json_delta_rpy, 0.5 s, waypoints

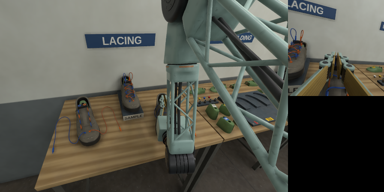R 830 -109 164, 97 -26 2, -26 -97 1, 5. Camera 305 176 585, 79 -25 -56, -28 -96 3

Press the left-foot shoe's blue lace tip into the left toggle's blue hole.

{"arm": {"position": {"x": 0.6, "y": -0.1, "z": 1.4}, "rotation": {"roll": 0.2, "pitch": 1.2, "yaw": 0.0}, "grip": 0.00}}
